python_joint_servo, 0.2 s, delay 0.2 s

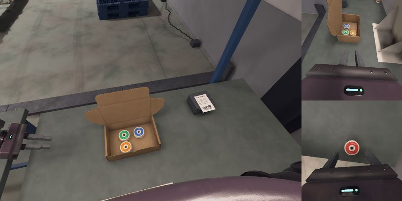R joints 18 103 -116 85 18 20 78, 53 -635 65, 17 4 -98, 22 -98 0, 85. L joints 65 80 -87 89 -59 45 13, 416 321 219, 0 -77 -64, -100 0 0, 21. Torso joints 842. Base. Head -13 53. Camera 124 -16 764, 59 -13 -80, -22 -97 0
right.servo_j([0.312, 1.790, -2.025, 1.481, 0.323, 0.340, 1.356])
right.gripper.move(0.085)
left.servo_j([1.138, 1.390, -1.514, 1.562, -1.025, 0.786, 0.227])
left.gripper.move(0.021)
torso.move(0.842)
base.move(0.000, 0.000, 0.000)
head.move(-0.226, 0.926)

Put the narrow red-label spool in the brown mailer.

right.servo_j([0.316, 1.632, -2.063, 1.347, 0.368, 0.312, 1.430])
right.gripper.move(0.050)
left.servo_j([1.137, 1.392, -1.514, 1.562, -1.024, 0.787, 0.226])
